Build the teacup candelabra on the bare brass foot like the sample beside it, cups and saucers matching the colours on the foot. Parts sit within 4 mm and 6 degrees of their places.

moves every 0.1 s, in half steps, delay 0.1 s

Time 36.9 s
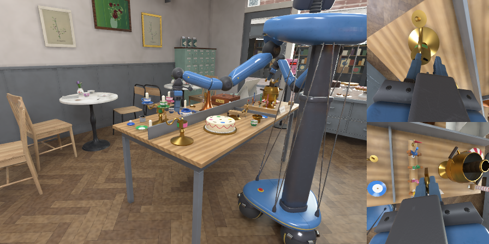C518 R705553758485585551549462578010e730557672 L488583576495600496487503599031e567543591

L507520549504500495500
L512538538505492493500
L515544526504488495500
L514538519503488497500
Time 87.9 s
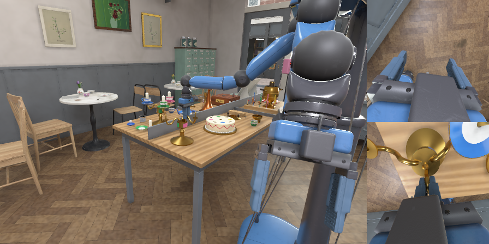C518 R503594564500600501566500575010e580528544 L536552310482593467404490524094e578541388

R501510498
R501522498
R500526500
R500524500
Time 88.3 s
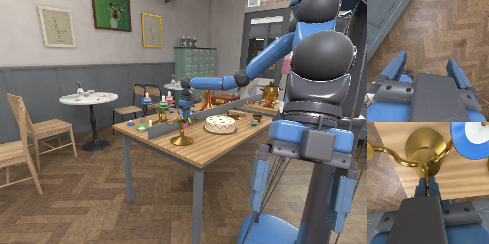C518 R503598564500600501566499575010e579528544 L536552310482593467404490524094e578541388

hold
R503502499
hold
hold
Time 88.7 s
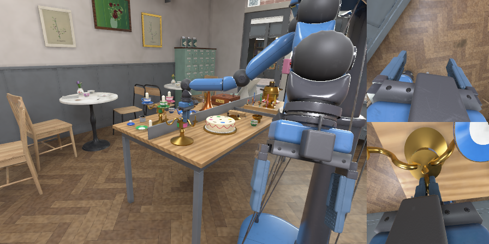C518 R503600564500600501566500575010e579528544 L536552310482593467404490524094e578541388

R500502500498500499517
hold
R501502498500500500500
hold
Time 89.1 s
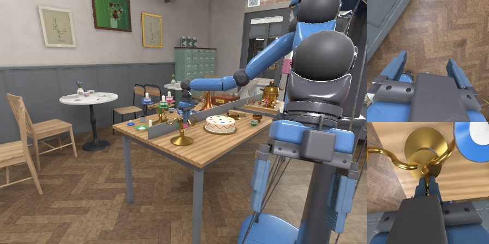C518 R503600564500600500566500575020e579528544 L536552310482593467404490524094e578541388

R500500500
hold
R502496501
R500484500
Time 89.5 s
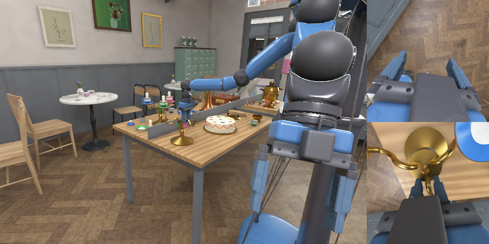C518 R503600564500600500566500575027e579528544 L536552310482593467404490524094e578541388

R500470500
R499454502
R502446505500500500490
R506448518501506498500
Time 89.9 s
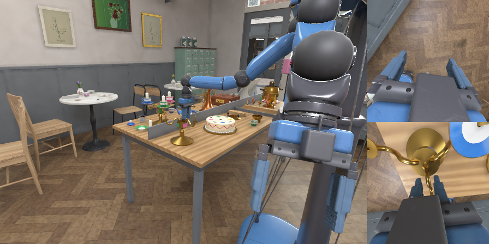C518 R503591564500600500566500575027e580529544 L536552310482593467404490524094e578541388

R512456533501510498500
R522462560502516496500
R535472580502520496500
R547480598502522496500
